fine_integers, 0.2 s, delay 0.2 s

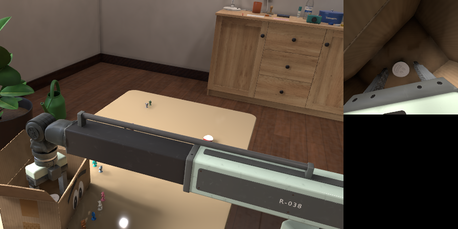R 648 -573 18, -1 0 -100, -87 -50 0, 80. Camera 677 272 710, -41 -81 -43, -90 42 7
64800,-57290,1765,27204,-15672,-80,7991

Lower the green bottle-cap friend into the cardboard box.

64804,-57295,3848,27208,-15671,-91,7991
